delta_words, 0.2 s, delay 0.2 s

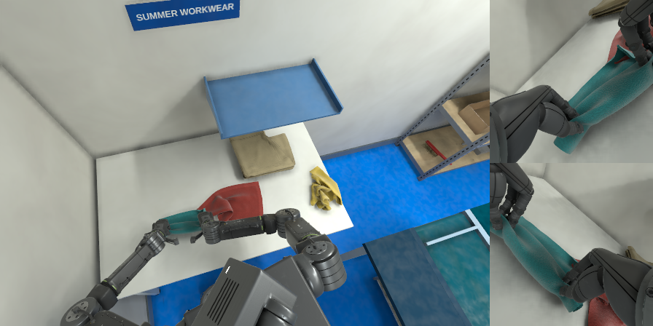R -129 1171 295, -9 99 -6, -34 3 94, 4, tips 14 26 105, 19 42 105, 4 43 106, -11 39 103, -24 40 92. L -281 1170 265, 6 100 -2, 17 -3 -99, 6, tips 13 -25 106, 18 -43 106, 4 -43 105, -10 -40 103, -23 -40 92. Base. Camera 1214, 5 88 47, 100 -6 0

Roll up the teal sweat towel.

R left 7 up 13 away 20 tipnear 10 tipright 1 close 4t501521493i498490496m500494497r501497499l500501500 L left 7 up 14 away 21 tipnear 10 tipright 3 close 6t501474491i498509496m500505497r501503499l499499500
